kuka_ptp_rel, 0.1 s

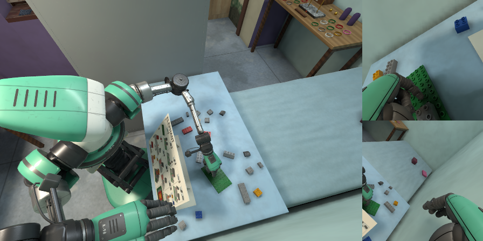R joints 112 18 -21 78 72 -114 -5, 522 -111 1257, 18 8 -98, 56 81 16, 96, tips 15 -12 123, 21 106 124, 4 106 125, -13 107 122, -28 104 102. L joints 82 65 -84 105 63 -43 22, 572 225 746, 1 0 -100, -90 43 -1, 40, tips 15 -9 124, 15 -84 126, 6 -44 74, -10 -41 64, -22 -39 60. Torso joints 155. Base. Camera 605 -72 1697, -30 43 -85, 84 54 -3

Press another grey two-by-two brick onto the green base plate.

L: PTP_REL {A1 0.55, A2 0.39, A3 0.46, A4 0.57, A5 0.70, A6 -0.85, A7 -0.26}
L: GRIP(40.7)
